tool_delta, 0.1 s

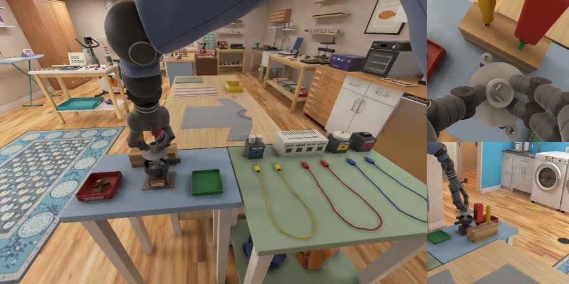R -204 325 473, -21 90 38, 86 -1 50, 22, tips 0 -23 176, 15 22 178, -15 21 178. Base. Camera 501, 0 55 83, 100 0 0

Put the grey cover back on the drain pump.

R494492514501500500485t500511496i500490497m500493498 B500500500
